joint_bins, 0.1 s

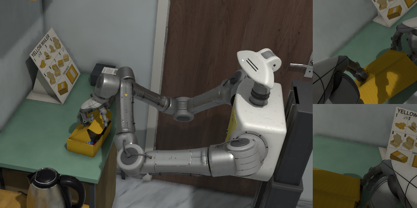R joints 35 24 -14 102 23 -90 54, 717 -231 80, 5 34 -94, 95 -31 -6, 45, tips 14 21 134, 27 84 135, 7 79 135, -11 44 66. L joints 70 13 -48 85 44 -101 61, 677 -76 153, -24 2 -97, -96 12 24, 76, tips 11 -5 134, 26 -96 135, 7 -99 136, -11 -44 71. Torso joints 617. Base. Camera 273 1370 1347, 9 -81 -58, -98 -16 8

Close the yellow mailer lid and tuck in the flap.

128 128 128 128 128 128 128 73 128 128 128 128 128 128 128 128 128 128 128 128 128 128 128 127 128 129 127 140 128 126 128 128 130 128 128 130 128 128 128 128 128 128 128 128
